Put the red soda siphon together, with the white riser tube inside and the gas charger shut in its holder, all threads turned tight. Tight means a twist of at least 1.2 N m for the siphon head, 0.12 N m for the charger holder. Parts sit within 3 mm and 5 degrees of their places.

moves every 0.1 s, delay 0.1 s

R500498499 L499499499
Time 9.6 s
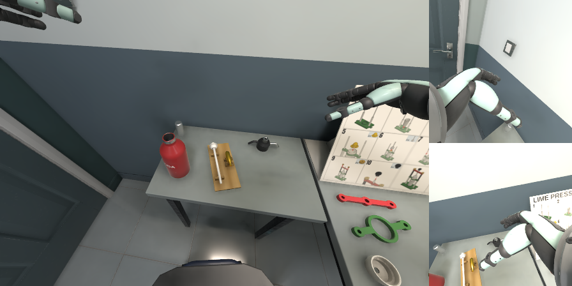C549 R556541308431564535557517580081t513490603i518589604m503590605e630527230 L445509312543545578589493455081t513510603i518411604m503411605e388495223 E498535

B502504504
B508514514
B514526526
R492499502 B520538537
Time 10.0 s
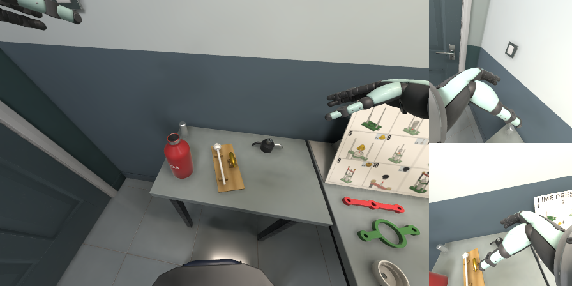C549 R555541309431563535557518581081t513490603i518589604m503590605e629527230 L444508312543545579589494455081t513510603i518411604m503411605e387495225 E498535

L491502502 B524546545
B526551550
B526551549
B524547545
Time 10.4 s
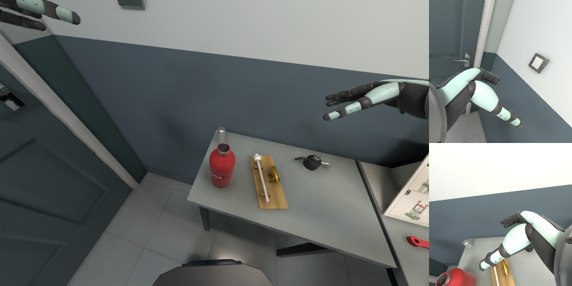C550 R556541308432564534557518580081t513490603i518589604m503590605e634526226 L444509312544545578589492455081t513510603i518411604m503411605e391496223 E498535

B520539539
B515528529
B509516516
hold
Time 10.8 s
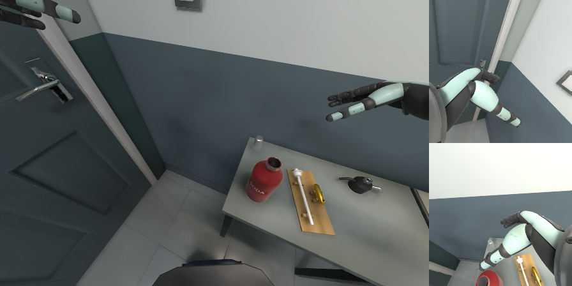C550 R556540308432565534557517580081t513490603i518589604m503590605e633527228 L445509311544544578589492455081t513510603i518411604m503411605e391495222 E498535

hold
hold
hold
hold
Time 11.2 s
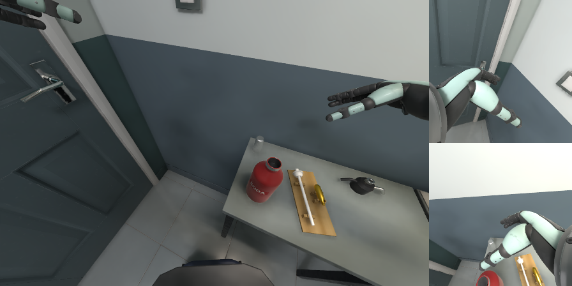C549 R556541308431564535557517580081t513490603i518589604m503590605e629528231 L445509312543545578589493455081t513510603i518411604m503411605e387495223 E498535

hold
hold
hold
hold
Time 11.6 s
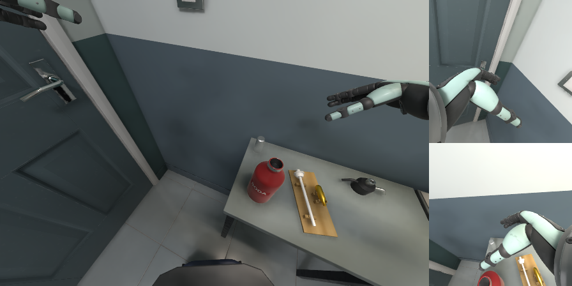C549 R556541308431564534557517580081t513490603i518589604m503590605e630527230 L445509312543545578589493455081t513510603i518411604m503411605e388495223 E498535

hold
R499497499 L499497499
R499491498e500494500 L499492498e505489493
R500484497501500500500e500486498 L499485496501500500500e508478487
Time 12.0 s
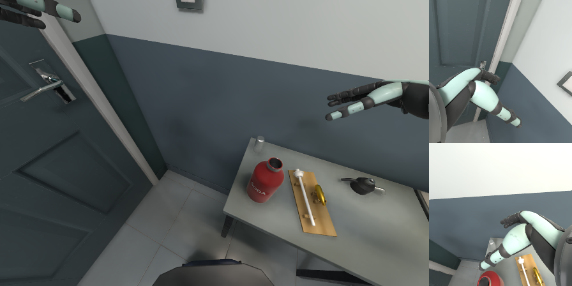C549 R556540308431564534557518580081t513490603i518589604m503590605e630527230 L445509312543545578589493455081t513510603i518411604m503411605e388495223 E498535

R500479496e499477496 L500478495e509469485
R500475496e498472496 L500474495e511466486
R500472498e497470497 L500472497e512466487
R500473500e497470496 L499474500e511468489
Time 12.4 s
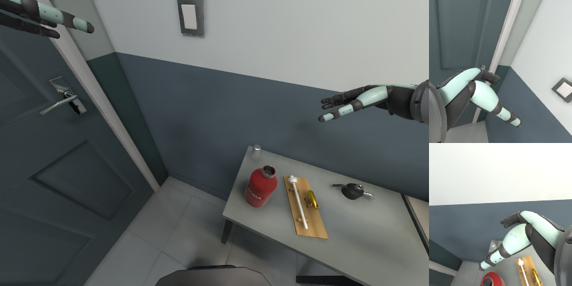C547 R556541313431564535557517581081t513490603i518589604m503590605e630530235 L445509317543544579589494455081t513510603i518411604m503411605e391494223 E498535

R499477500e497470495 L499478501e509471491
R499481500e498472495 L499481500e508473493
R500481499e498472495 L499481499e507473493
R500478499e497470494 L499478498e508472493
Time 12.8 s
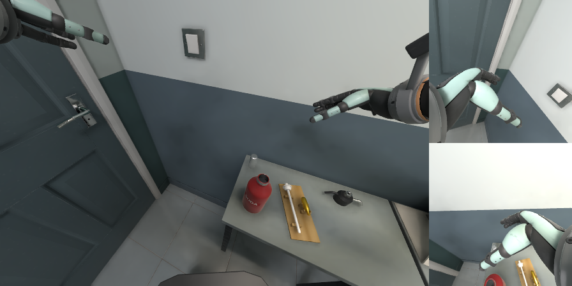C544 R555543320431564535557517581081t513490603i518589604m503590605e628528239 L444511323543544579589493455081t513510603i518411604m503411605e396492224 E498535

R500478499e497469494 L499478498e508473494
R499479499e496470495 L499479499e508474495
R499481499e497471495 L499482500e507475497
R499480500e496470495 L500481500e504476498
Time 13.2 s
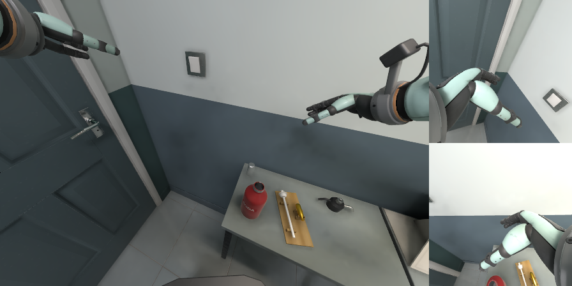C542 R555544325431564535557517581081t513490603i518589604m503590605e627526242 L444513328543544579589493455081t513510603i518411604m503411605e399491227 E498535

R500479500e496469494 L500479500e502477500
R500479499e495468494 L499479500e501478501
R500479499e495467494 L499479499e500479501
R499480500e494466495 L499481499e500479501
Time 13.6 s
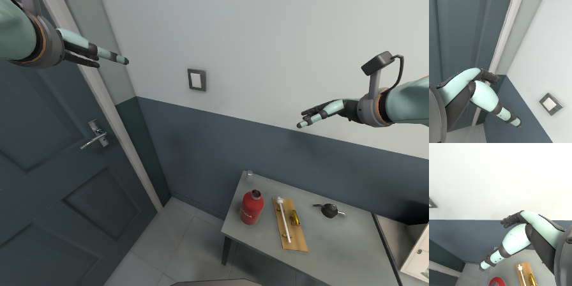C540 R555546330431564535557517581081t513490603i518589604m503590605e625523244 L444514333543544579589493455081t513510603i518411604m503411605e400491231 E498535

R499484500e493466495 L499485500e500479502
R499491500499500500500e494473496 L499491500499500500500e500484502
Re496486498 L499496500
hold
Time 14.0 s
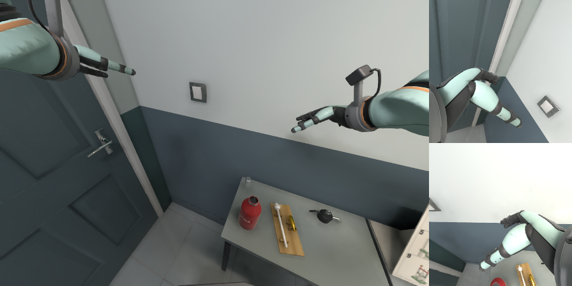C538 R555550334431564534557518581081t513490603i518589604m503590605e622517245 L443518337543545578589493455081t513510603i518411604m503411605e400491235 E498535

hold
R500497499
hold
E497501
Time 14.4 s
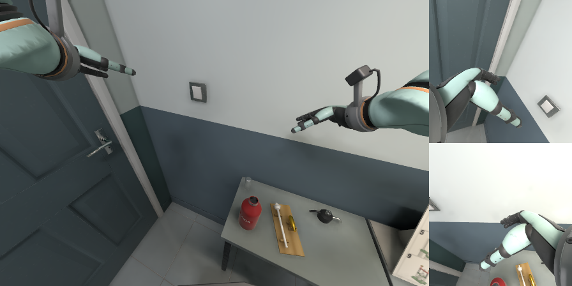C538 R555550333431564534557518580081t513490603i518589604m503590605e622516244 L443518337543545578589493455081t513510603i518411604m503411605e400491235 E498535

E479510
E448525
E417540
E397549
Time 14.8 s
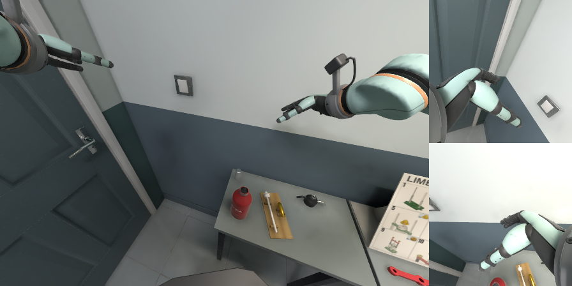C542 R541548340427564525546518587081t513490603i518589604m503590605e619515260 L430517330533545583594493466081t513510603i518411604m503411605e400490223 E490539

E397550
E417540
E450524
hold
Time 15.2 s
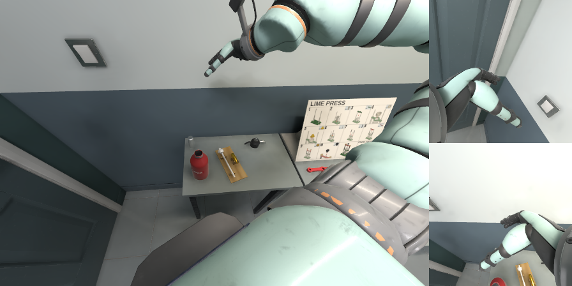C553 R493545350423564494507518598081t513490603i518589604m503590605e596511308 L395513296497545589600493507081t513510603i518411604m503411605e410486186 E467550

hold
hold
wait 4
Ri499500500m500492500
Ri497500500m500471494
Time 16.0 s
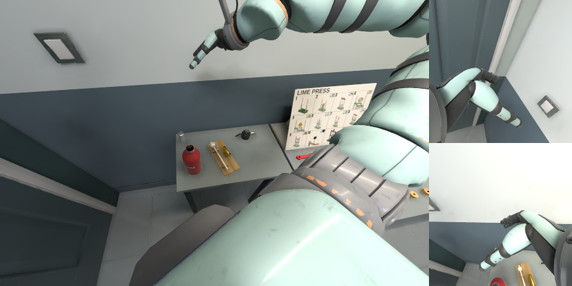C554 R487544350424564490502518598081t513490603i518589604m503590605e592511313 L392512291493545589599493512081t513510603i518411604m503411605e413485182 E464552

Ri496500500m501453476
Ri496500500m502457464
Rm502475467
hold
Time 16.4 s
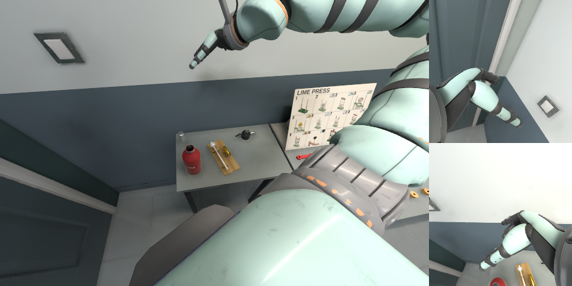C554 R487544350424564490502518598065t513490603i514589604m504545585e592511313 L392512291493545589599493512081t513510603i518411604m503411605e413485182 E464552

Rm500498492
Rm500499495
Rm500500496
R502499502497503502500
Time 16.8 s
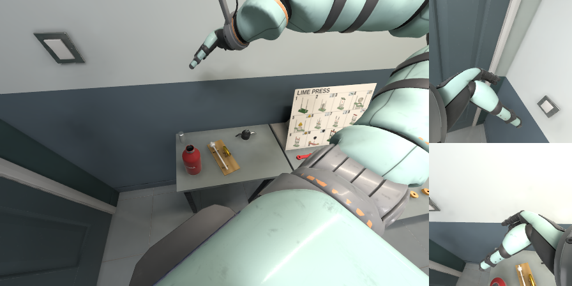C554 R487544350424564490502518598060t513489603i513588604m505536565e592511313 L392512291493545589599493512081t513510603i518411604m503411605e413485182 E464552

R506500509490509507500
R512503517482517512500
R517507524473525517500
R522514531464532522500
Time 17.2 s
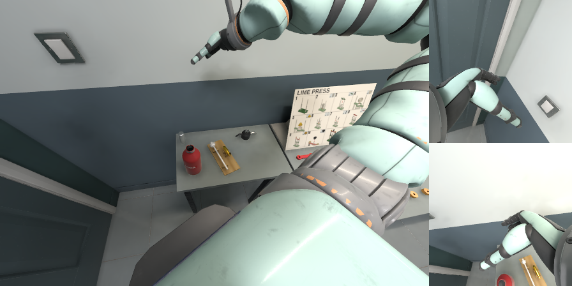C554 R489545355417555492513533593060t513489603i513588604m505536562e594515315 L392512291493545589599493512081t513510603i518411604m503411605e413485182 E464552

R526523535457538525500
R529533535450544527500e510533508
R529544532444548528500
R526556525439550527500
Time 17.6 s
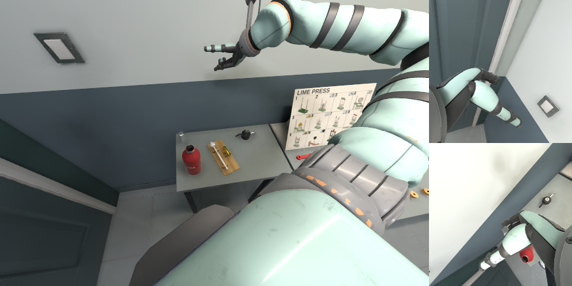C554 R500554371405523520529588538060t513489603i513588604m505536562e598527317 L392512291493545589599493512081t513510603i518411604m503411605e413486182 E464552

R523567516435551524500
R515572504433549519500
R506573491432547515500
R497570480433544510500e489542510
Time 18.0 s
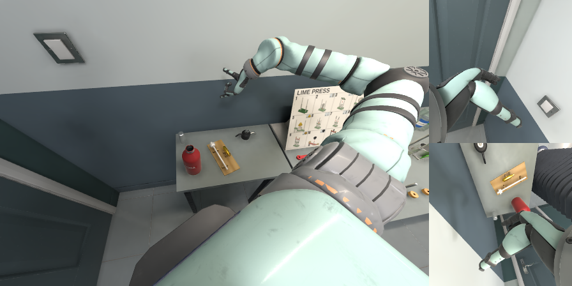C554 R510584380429534561484577439060t513489603i513588604m505536562e599547321 L392512291493545589599493512081t513510603i518411604m503411605e412485182 E464552

R491563472436538505500e486538509
R486553468440532501500e484536508
R484542467447526498500e484531506
R484533469455521497500e485525505
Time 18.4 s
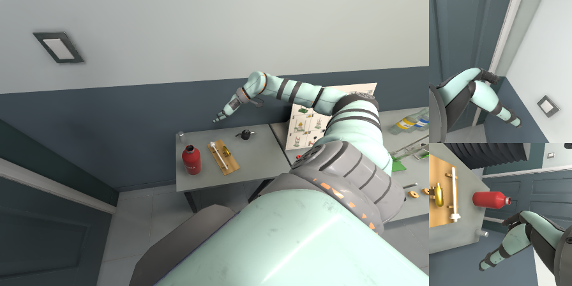C554 R508614369456582536434498425060t513489603i513588604m505536562e594564325 L392512291493545589599493512081t513510603i518411604m503411605e413485182 E464552

R486523474465515496500 L500499498
R490515480475510497500
R494507488485506498500
R497502495
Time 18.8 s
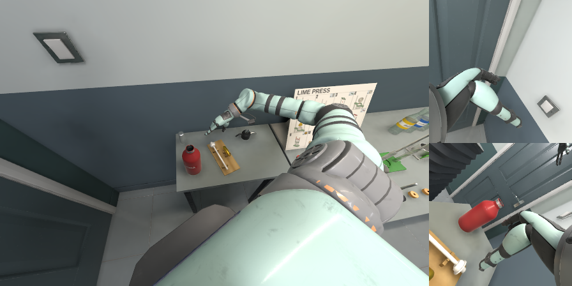C554 R502626356465594495418467454060t513489603i513588604m505536562e588573326 L392512291493545589599493512081t513510603i518411604m503411605e413485182 E464552

hold
hold
R501498499
hold
Rt500505501i500495501 L499500498500501500500t500495501i500505501m500505500
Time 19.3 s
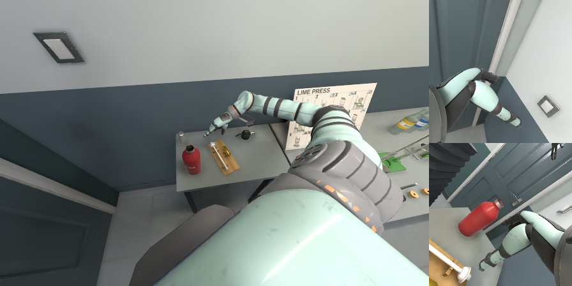C554 R501627355466594491417466457060t513489603i513588604m505536562e587574327 L392512291493545589599493512081t513510603i518411604m503411605e413485182 E464552

R500499500t500510501i500489501 L498504496501504499500
R500501501t500512501i500488501 L496510494501507499500i500505501m500505500e479515489
R501502502t500513500i500492499 L492516491500511498500t500495500i500504500m500505500
R501502503t500512500i500492499 L490522488500515497500t500491501i500505501m500502500
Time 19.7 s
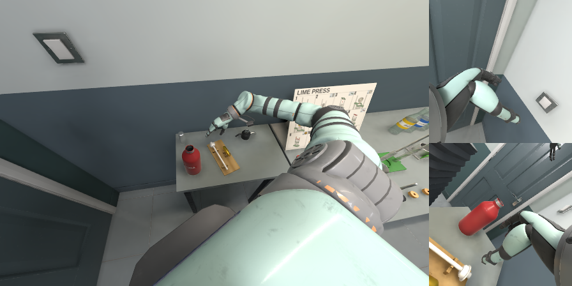C554 R501628356466594491417466457043t513500605i513575606m505536562e587575327 L391516290500545590600492504077t513505604i518416605m503416605e408489179 E464552

R501504505i500494500m500500499 L490527487500517498500t500498500i500501500m500501500
R501505506t500502500i500499500m501500500 L490530486500518498500t500493501i500504500m500503500
R502507507t500503500i500496500m501500500 L489531486500518498500t500502499i500500499m500502500
R503509508t501516498i501483498m500500498 L488534486499518499500t500502500
